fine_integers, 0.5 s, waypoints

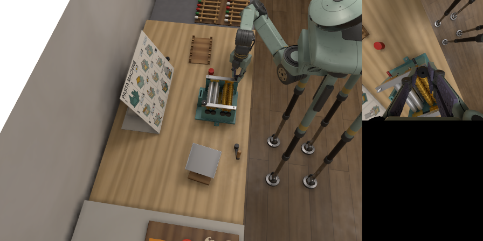R 483 54 152, 0 0 -100, -88 47 0, 23. Base. Camera 561 1107 1387, 10 -52 -85, -99 -16 -2
48346,5396,15216,16196,-26888,-17,2327,0,0,0

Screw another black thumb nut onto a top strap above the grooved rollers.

48354,5395,14614,11636,-29153,-18,143,11,21,1
